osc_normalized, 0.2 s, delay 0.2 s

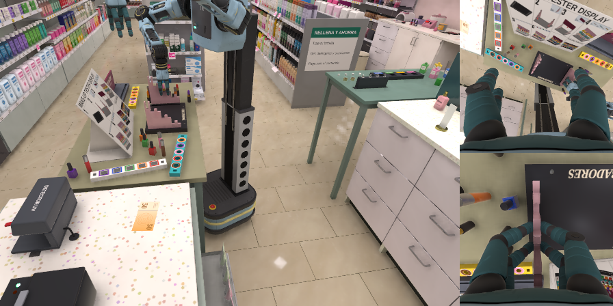R 286 -147 998, 1 1 -100, 37 93 1, 3, tips 19 -9 130, 19 10 131, -19 10 131, -19 -9 130. L 502 88 1382, 0 0 -100, 0 -100 0, 112, tips 19 66 131, 19 -66 131, -19 -66 131, -19 66 131. Base. Camera 737 1251 1610, -44 -69 -58, -85 52 3

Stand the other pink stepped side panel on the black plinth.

[-0.002, -0.005, -0.029, 0.007, -0.002, 0.000, 1.00, 0.000, 0.000, 0.000, 0.000, 0.000, 0.000, 0.000, 0.000, 0.000, 0.000, 0.000, 0.000, 0.000, 0.000, 0.000, 0.000, 0.000, 0.000, -1.00, 0.000, 0.000, 0.000, 0.000, 0.000, 0.000, 0.000, 0.000, 0.000, 0.000, 0.000, 0.000, 0.000, 0.000, 0.000]
